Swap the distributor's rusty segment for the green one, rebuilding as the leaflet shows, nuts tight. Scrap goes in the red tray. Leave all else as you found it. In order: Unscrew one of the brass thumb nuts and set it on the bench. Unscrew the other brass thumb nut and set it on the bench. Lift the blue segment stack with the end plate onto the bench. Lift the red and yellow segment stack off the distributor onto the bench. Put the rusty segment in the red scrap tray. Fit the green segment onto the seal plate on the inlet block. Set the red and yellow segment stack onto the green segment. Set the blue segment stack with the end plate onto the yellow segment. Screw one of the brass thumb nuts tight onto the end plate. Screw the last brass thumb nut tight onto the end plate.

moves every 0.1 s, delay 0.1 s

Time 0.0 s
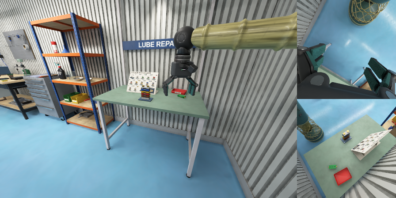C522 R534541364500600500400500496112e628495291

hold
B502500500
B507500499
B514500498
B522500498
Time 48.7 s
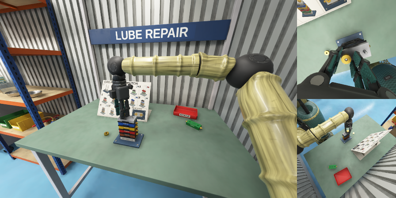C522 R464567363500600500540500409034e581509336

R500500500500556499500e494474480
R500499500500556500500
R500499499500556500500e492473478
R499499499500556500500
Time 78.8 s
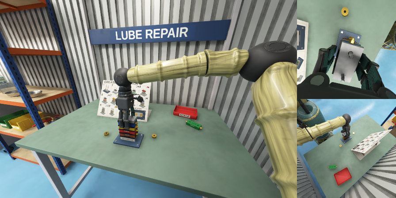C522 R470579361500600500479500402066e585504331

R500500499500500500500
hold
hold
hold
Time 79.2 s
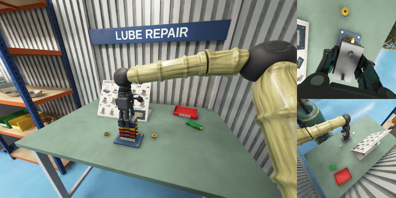C522 R470579361500600500479500402052e585504331

R500493500
R500484500
R500473500
R500465499e501492493
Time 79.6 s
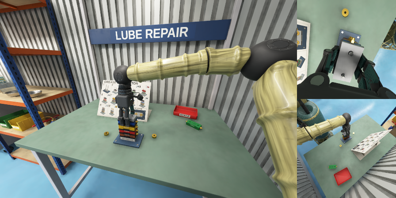C523 R470573361500600500479500402052e585502329

R500465499
R501471501
R504480502
R510486505
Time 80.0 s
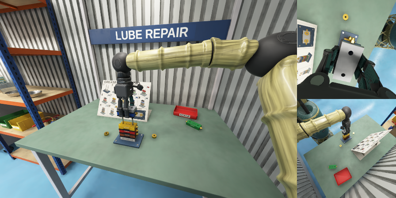C522 R471562362500600500479500402052e586499326

R522492511e518505498
R534495518e527510498
R546497524e534512496
R552499527e537514494
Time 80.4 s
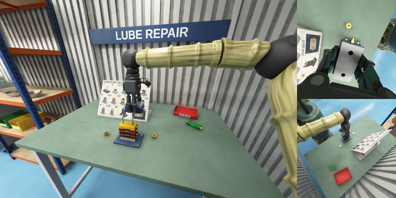C523 R485560369500600500479500402052e597503325

R553506528e538516495
R552514527e535518496
R546526524e532520498
R539538520e527523501
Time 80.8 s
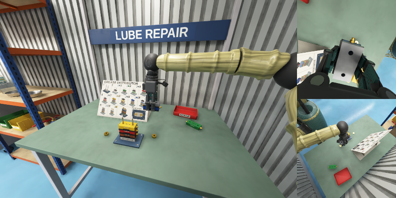C523 R509569382499600500479500402052e612512324

R528548515e521524504
R519554510e516524507
R511551505e510520508
R506544502500501500500e506517508
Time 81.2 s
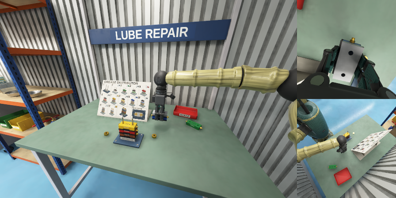C523 R517592387500600500479500402052e620522327

R502532500
R499521500
R499511499
R499504499
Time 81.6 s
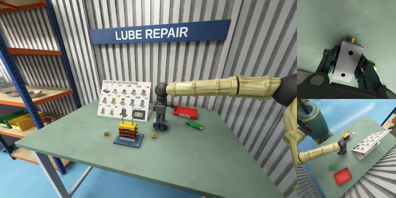C523 R517602387500600500478500402052e621526329

hold
hold
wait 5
R499500499
R499503499
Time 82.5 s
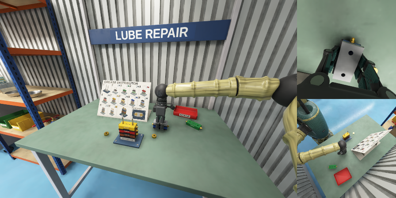C523 R517602387500600500478500402052e620526329

R499505499
R499504499
hold
hold
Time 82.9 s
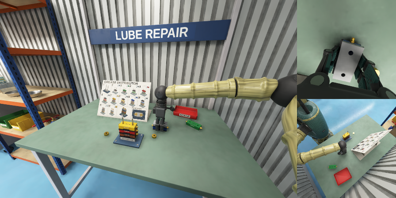C522 R517605387500600500478500402052e620526330

R500502500500500500514
hold
hold
hold
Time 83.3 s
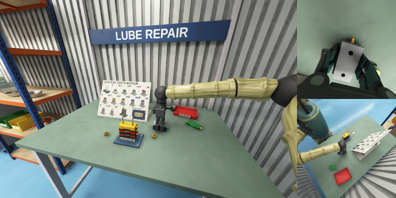C522 R517605387500600500478500402066e620527330

hold
hold
R499494500e501501500
R499486500
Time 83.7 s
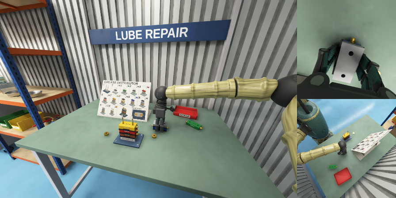C523 R516604387500600500478500402066e620527330

R500477499
R500469499
R497457499e497486492
R494448497e493483492
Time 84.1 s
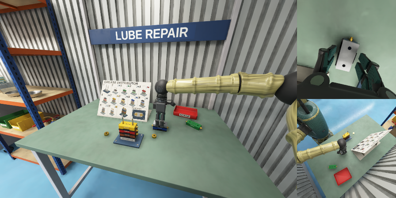C522 R516591387500600500478500402066e620522327

R486445493e488478492
R478447489e482476494
R469454484e477476497
R461463480e472477500
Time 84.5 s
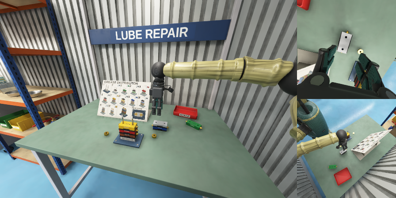C522 R507568382500600501478500402066e613512324

R455473476e468479502
R450481474e465481503
R449488474e464483504
R450492474e464485504
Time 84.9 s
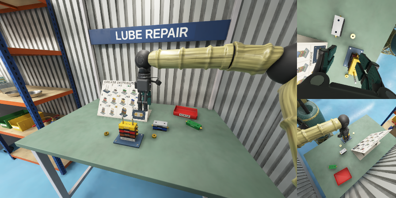C522 R487559371500600501478501403066e598503325

R456497476e468489503
R465503481
R477507488
R488509494
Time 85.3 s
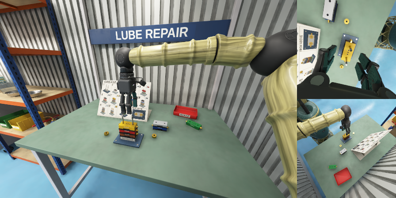C522 R471560362501600501478501403066e586499326

R496508497
R499505499
hold
hold
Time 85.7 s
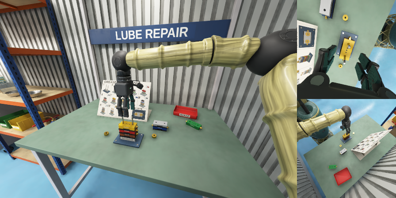C522 R470562361500600500478500403066e585499326

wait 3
R500500500
hold
hold
R499508500500499500500
R498516499
R499526499e501510509
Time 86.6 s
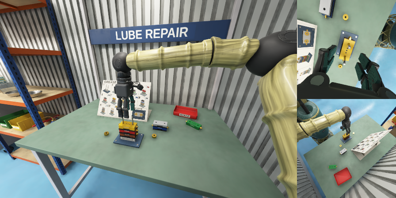C522 R470566361500600500479500402066e585500327

R499532499e502512511
R500537500e501512511
R500536500
R500532499
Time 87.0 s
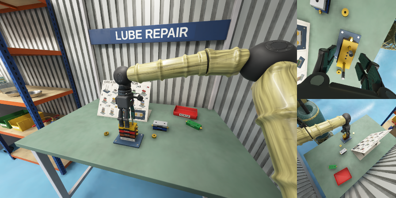C522 R470583361500600500479500402066e585505332

R500527500
R500520500e500508507
R499512500
R500506500
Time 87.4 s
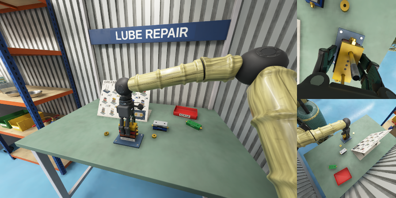C523 R470590361500600500479500402066e584508334

hold
hold
R500500500500500500476
hold
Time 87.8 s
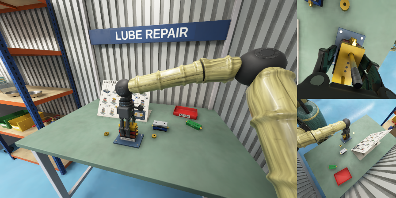C522 R470591361500600500479500402066e584508334

hold
hold
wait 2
R500493500
R500486500
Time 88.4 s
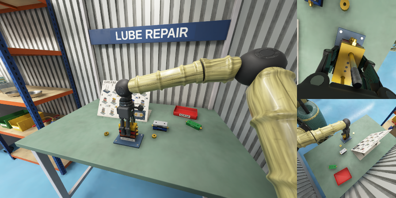C522 R470591361500600500479500402052e585508334

R499474500
R499466499e502491492
R500460499e502492492
R500462500e501491491
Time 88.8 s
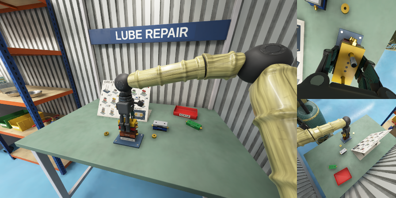C523 R470579361500600500479500402052e585505331

R500464500e500490491
R499466499e499490492
R499469499e499491493
R501473499e499492493
